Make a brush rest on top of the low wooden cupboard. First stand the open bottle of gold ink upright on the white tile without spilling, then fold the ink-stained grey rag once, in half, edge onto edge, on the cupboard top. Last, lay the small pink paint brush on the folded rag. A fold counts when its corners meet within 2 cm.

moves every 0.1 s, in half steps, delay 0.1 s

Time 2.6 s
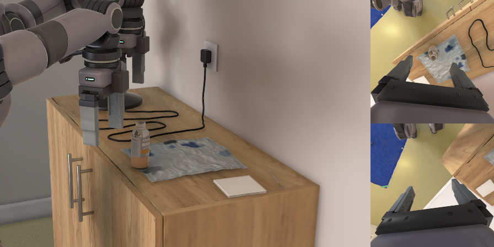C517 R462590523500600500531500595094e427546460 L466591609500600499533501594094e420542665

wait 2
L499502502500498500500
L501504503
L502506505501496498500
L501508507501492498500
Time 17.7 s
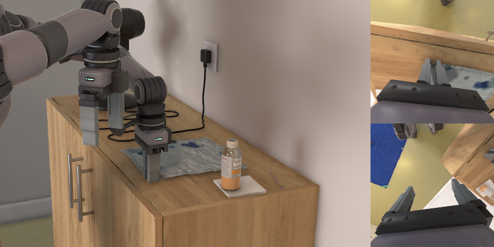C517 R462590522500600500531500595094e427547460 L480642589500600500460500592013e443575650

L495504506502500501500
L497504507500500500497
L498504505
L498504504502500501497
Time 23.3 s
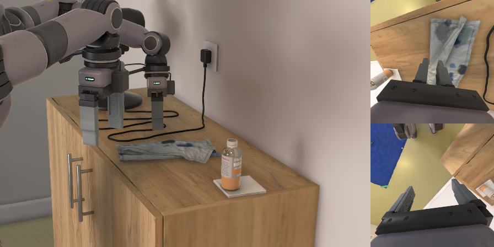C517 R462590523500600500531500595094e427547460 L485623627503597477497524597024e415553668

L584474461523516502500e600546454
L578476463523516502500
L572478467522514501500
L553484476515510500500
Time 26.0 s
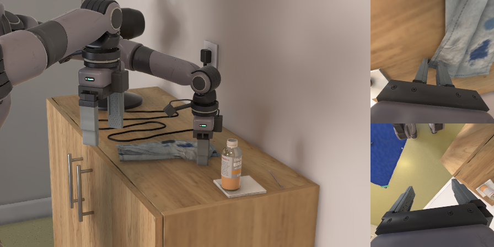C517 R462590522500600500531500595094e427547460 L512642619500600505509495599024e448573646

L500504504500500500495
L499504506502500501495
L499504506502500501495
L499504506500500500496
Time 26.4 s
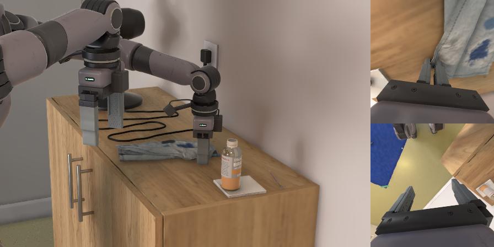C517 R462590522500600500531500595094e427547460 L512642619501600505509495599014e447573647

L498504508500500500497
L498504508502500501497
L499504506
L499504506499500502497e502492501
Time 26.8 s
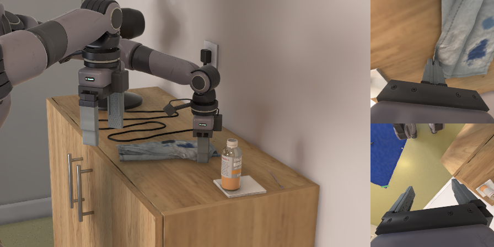C517 R462590522500600500531500595094e427547460 L512642620501600505509495599003e447573647

L499504506
L500504504
hold
hold
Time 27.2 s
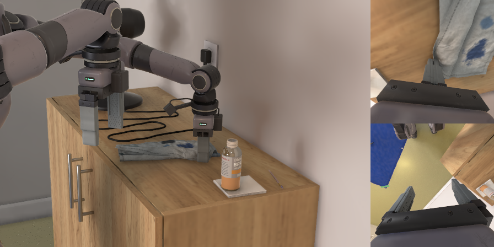C517 R462590522500600500531500595094e427547460 L512642621501600505509495599002e447572647

L495488506500500500505
L492470512499500497500
L491452516495500496500
L489444519494500495500
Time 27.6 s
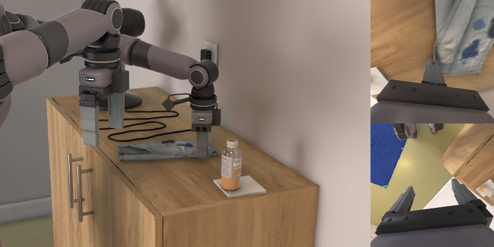C517 R462591523500600500531500595094e427547460 L511638623502600504509496599002e446571649

L488446525488500492500
L491450533483502488500
L492456541479502484500
L495464544475504482500
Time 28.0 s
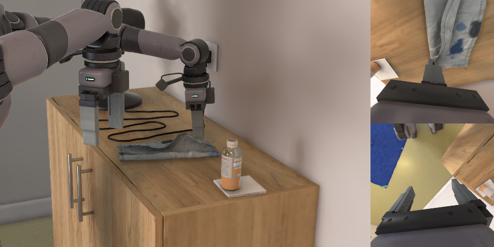C517 R462590523500600500531500595094e427547460 L509626629509599494510505599002e438565656

L495476548473504481500
L499488550472506479500
L502500549471508478500
L504512548471508478500
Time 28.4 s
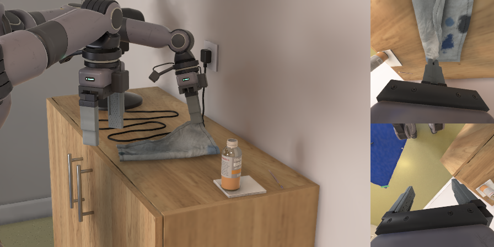C517 R462590523500600500531500595094e427547460 L508622640523594474516522596002e426559664

L508524545474508479500
L510532540480508482500
L512532532486506487500
L510528522491504491500
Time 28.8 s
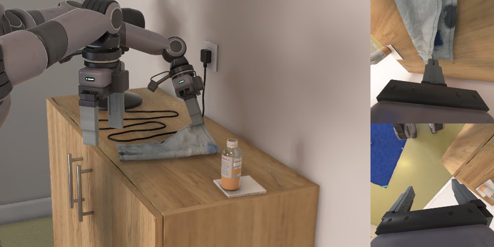C517 R462590523500600500531500595094e427547460 L510627649534584457525536590002e423558665

L506522511495502496500
L504512506
L501506503
hold
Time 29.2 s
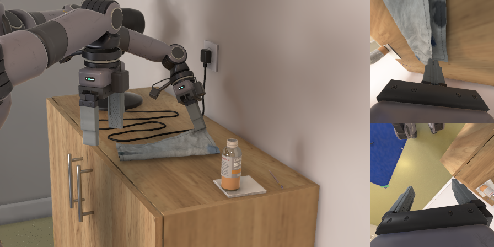C517 R462590523500600500531500595094e427547460 L511631652536582455527538589002e425560664

hold
hold
L502508505498500499490
L506518511
L506524516
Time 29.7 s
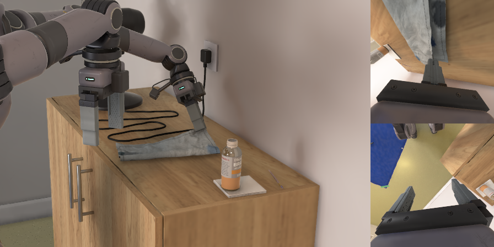C517 R462590522500600500531500595094e427547460 L511632653536581454527538589002e426561664

L508526517
L506524516
L505520513500500500518
L503510508
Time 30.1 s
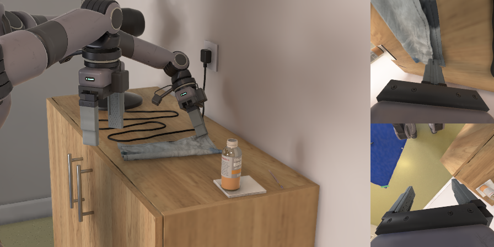C517 R462590523500600500531500595094e427547460 L513637656536581454527538588002e429565662

hold
hold
hold
hold
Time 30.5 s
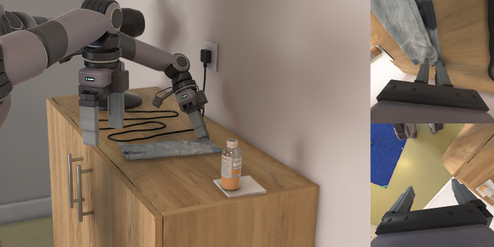C517 R462590523500600500531500595094e427547460 L513639657536581454527538588020e430566661

L499498502
L494488508
L489476515
L484466515502500501500
L483462508503500503500
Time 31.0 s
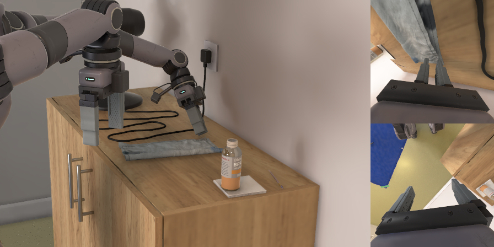C517 R462590523500600500531500595094e427547460 L512635659536581454527538589020e429564662

L483460488507496510500
L482458463512492517500
L479454440519488522500
L479450426521486525500
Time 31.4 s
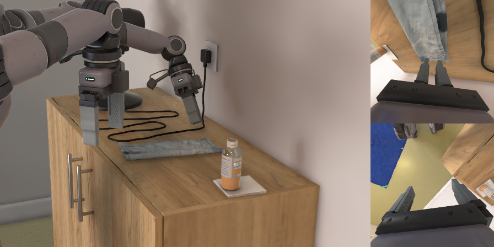C517 R462591523500600500531500595094e427547460 L508626654530587462520534592020e423558665

L478448422522486528500
L478448422524486529500
L478448422525484527500
L478448422523484526500
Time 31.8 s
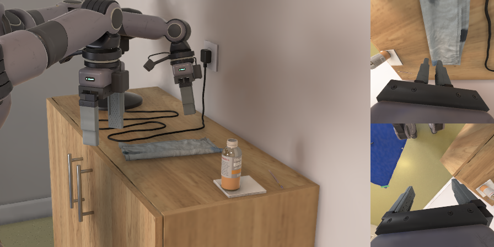C517 R462591523500600500531500595094e427547460 L503615637515597480505519598020e424557665

L478450424521486525500
L479452431520488524500e562514465
L485462447516490518500
L490476465509492513500
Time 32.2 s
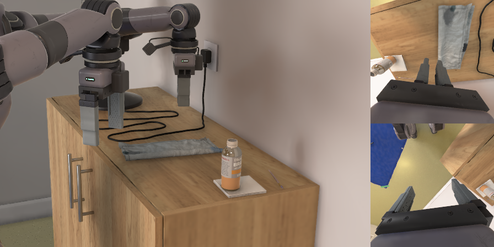C517 R462591523500600500531500595094e427547460 L499604622499600496493504600020e435561659

L492490483505496509500
hold
hold
L500502500
hold
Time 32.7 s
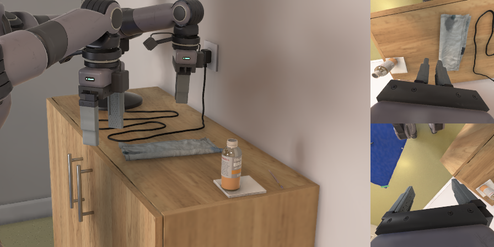C517 R462590522500600500531500595094e427547460 L497602618495600500491500600020e440562655

hold
L513506495498506495516
L529514489496512489500
L545522483495518482500
L558526478493522477500
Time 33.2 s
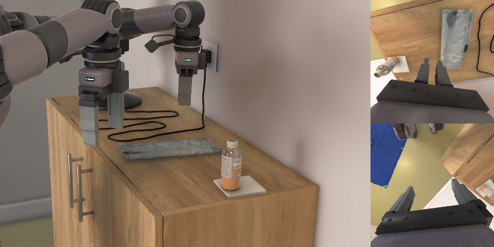C517 R462590523500600500531500595094e427547460 L500603617498600499495501600020e441562655

L568528476492524474500
L572530473490526473500
L572530473490528473500
L570530472491528472500
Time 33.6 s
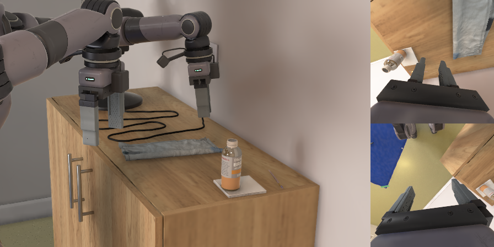C517 R462590523500600500531500595094e427547460 L514609612515598491514507599036e444565652

L570528472491526472500
L570528472491526472500
L570528472491528472500e515516481
L571528471491528472500
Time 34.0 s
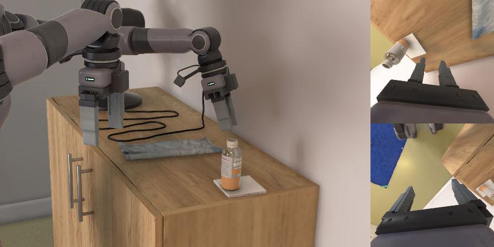C517 R462590523500600500531500595094e427547460 L529615606531593480535508593036e447570648

L571528471491526472500
L568528472490526473500
L563526472492526474500
L559524472492524474500
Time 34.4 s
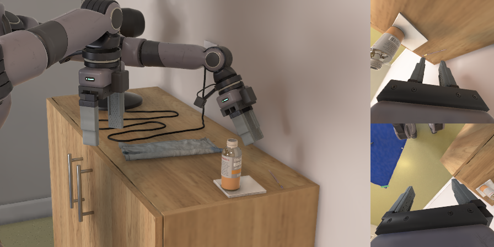C517 R462590523500600500531500595094e427547460 L544622600544583466554505584036e452575641

L547520480494520480500
L530512487495512487500
L515504491496506494500
hold
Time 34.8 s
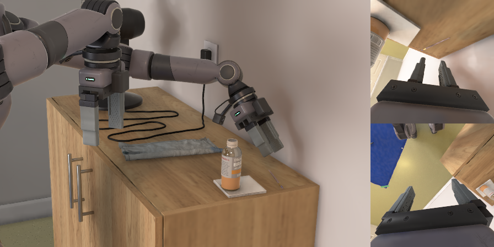C517 R462591523500600500531500595094e427547460 L554626596550575456566500575036e456579633

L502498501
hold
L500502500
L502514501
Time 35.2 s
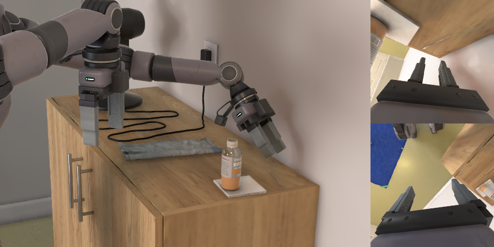C517 R462590523500600500531500595094e427547460 L555626595550574455567500575036e457580632

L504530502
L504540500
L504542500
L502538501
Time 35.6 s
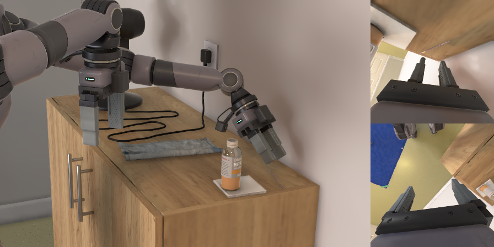C517 R462591523500600500531500595094e427547460 L555631596550574455567500575036e457582629

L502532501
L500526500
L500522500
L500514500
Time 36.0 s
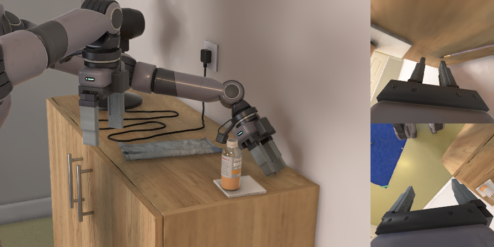C517 R462590523500600500531500595094e427547460 L556638596550574455567500575036e458584626

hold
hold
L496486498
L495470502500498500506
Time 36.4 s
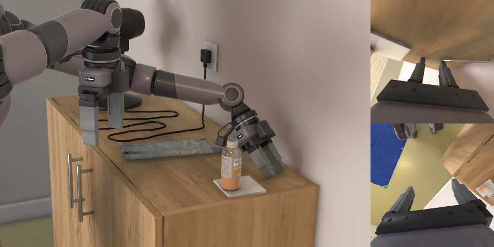C517 R462590523500600500531500595094e427547460 L556640596550574455566500575036e458585625

L494460519499490497500e484482545
L490462537498482495500
L489470552496476494500
L491482558496474494500
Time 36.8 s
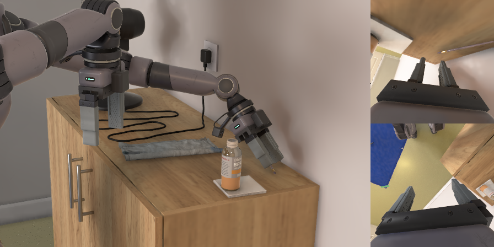C517 R462590523500600500531500595094e427547460 L554632600555573459561499579036e454582634

L494490548495478496500
L496494533497484497500
L499496517
L499500506500498500500
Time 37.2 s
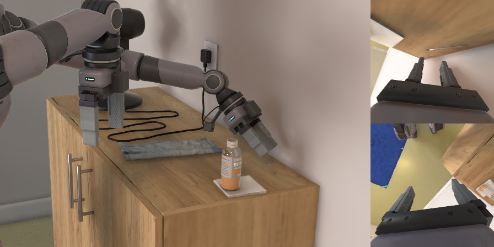C517 R462590523500600500531500595094e427547460 L553629609563570466547500588042e448580643

hold
hold
L507510494500500500504
L513520491
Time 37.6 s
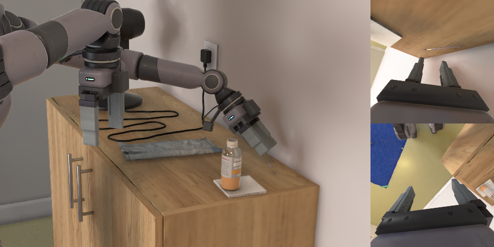C517 R462590523500600500531500595094e427547460 L553629610564570467547500589042e448580643

L516526490
L514528493
L509526495
L503526499
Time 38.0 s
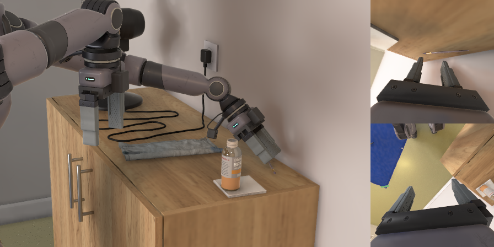C517 R462590523500600500531500595094e427547460 L556635609564570467547500589046e451583638

L500524500
L500520500
L501510498
hold
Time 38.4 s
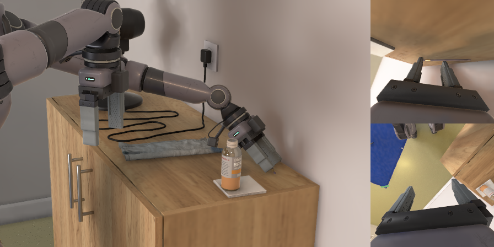C517 R462590523500600500531500595094e427547460 L556639608564569467546500589046e451585636

hold
L500504500500500500497
L500502500
hold
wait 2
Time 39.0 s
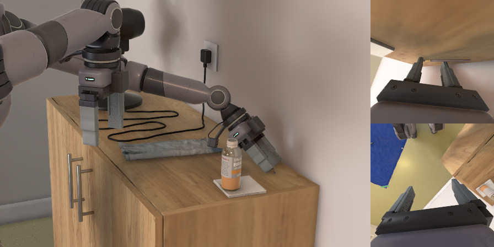C517 R462590523500600500531500595094e427547460 L556639608564569467546500589046e451585636

L500500500500500500497
hold
L500502500500500500497
hold
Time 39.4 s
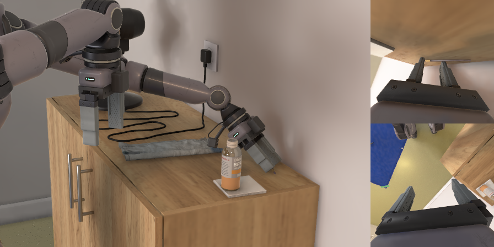C517 R462591523500600500531500595094e427547460 L556639608564569467546500589040e451585636

L500502500499500502497
hold
L500502500500500500497
hold
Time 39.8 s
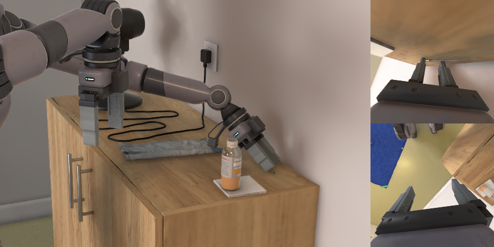C517 R462590522500600500531500595094e427547460 L556639608564569467546500589034e451585636

L500502500500500500497
hold
L500502500500500500497
hold
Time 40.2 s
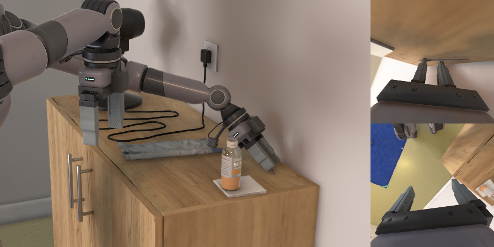C517 R462590523500600500531500595094e427547460 L556639608564569467546500589028e451585636

L501502498500500500497
hold
L501502498499500502497
hold
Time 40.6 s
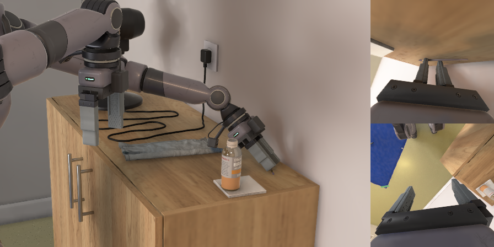C517 R462590523500600500531500595094e427547460 L556639609564569467546500589022e451585636

L500502500500502500497
hold
L500502500500500500497
hold
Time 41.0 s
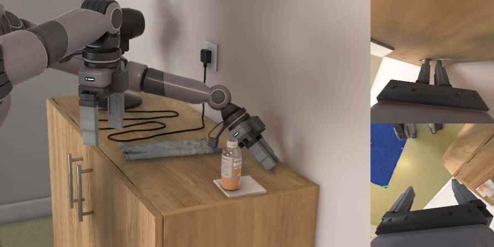C517 R462590523500600500531500595094e427547460 L556639608564569466547500588016e451585636

hold
hold
L498502499500500500497
hold
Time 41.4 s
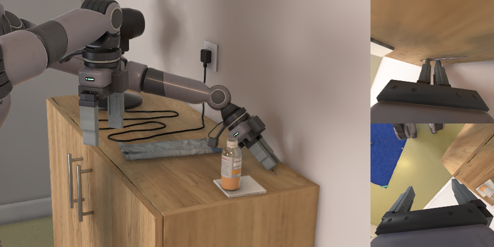C517 R462590523500600500531500595094e427547460 L556639608564569466547500588010e451585636

L500502500502500501497
hold
L500504500499500502503
hold
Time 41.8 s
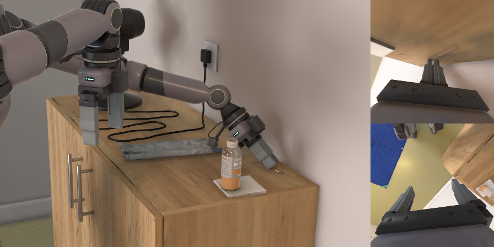C517 R462590522500600500531500595094e427547460 L556639608564569467547499588005e451585636

L500504500500500500497
hold
L501500498500500500497
hold
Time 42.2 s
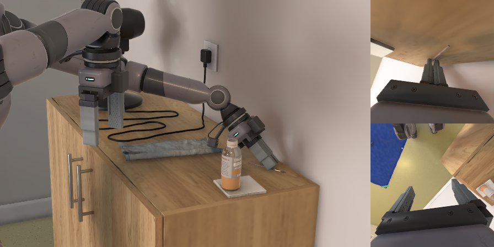C517 R462590523500600500531500595094e427547460 L556639608564569467546500589003e451585636

hold
hold
hold
L500500500500500500509
hold
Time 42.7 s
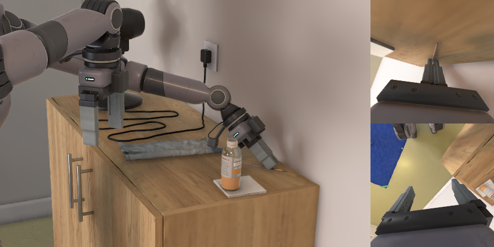C517 R462590523500600500531500595094e427547460 L556639608564569467547500589004e451585636

hold
L499488502
L495474502
L480460506
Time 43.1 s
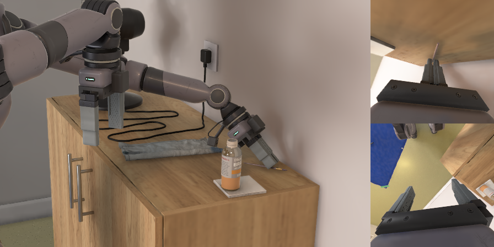C517 R462591523500600500531500595094e427547460 L556638608564569467546500589004e451585637

L460456510
L439458518500494500500e454456571
L426466528501488503500
L416482543501480503500
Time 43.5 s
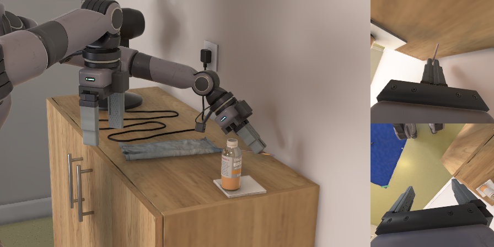C517 R462591523500600500531500595094e427547460 L546629611565569469544500590004e444578648

L411498556501474503500
L407504559500472504500
L409502560500470504500
L409504560501468503500
